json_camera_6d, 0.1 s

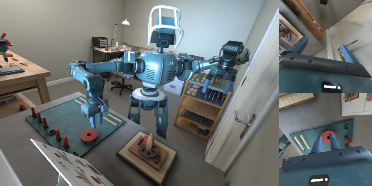R -203 143 614, -10 88 46, -57 33 -75, 26. L 389 -11 665, -10 88 46, 99 4 15, 110. Base. Camera 575, 10 -88 -46
{"right": {"position": [-0.203, 0.143, 0.614], "rotation": [0.818, 0.335, -0.467, -0.567, 0.332, -0.754], "gripper": 0.026}, "left": {"position": [0.389, -0.011, 0.665], "rotation": [-0.111, -0.469, 0.876, 0.988, 0.041, 0.147], "gripper": 0.110}, "base": [0.000, 0.000, 0.000]}

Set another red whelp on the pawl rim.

{"right": {"position": [-0.266, 0.155, 0.599], "rotation": [0.817, 0.338, -0.466, -0.567, 0.329, -0.755], "gripper": 0.026}, "left": {"position": [0.389, -0.011, 0.665], "rotation": [-0.111, -0.469, 0.876, 0.988, 0.040, 0.146], "gripper": 0.110}, "base": [0.000, 0.000, 0.000]}
